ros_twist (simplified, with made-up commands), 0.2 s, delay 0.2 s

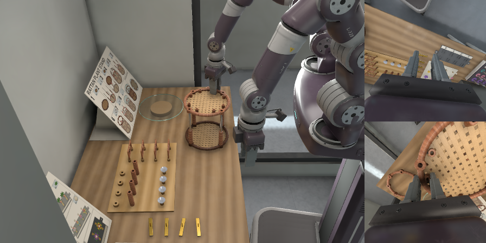R 453 -226 201, 0 0 -100, 39 92 0, 25. L 292 269 309, 0 0 -100, -34 94 0, 32. Base. Camera 302 963 1010, 19 -75 -63, -98 -21 -5

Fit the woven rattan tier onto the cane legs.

right_twist: {linear: {x: 0.001, y: 0.000, z: -0.003}, angular: {x: 0.00, y: 0.00, z: 0.00}}
right_gripper: {position: 0.000}
left_twist: {linear: {x: 0.000, y: 0.000, z: 0.000}, angular: {x: 0.00, y: 0.00, z: 0.00}}
left_gripper: {position: 0.032}
cmd_vel: {linear: {x: 0.000, y: 0.000}, angular: {z: 0.00}}
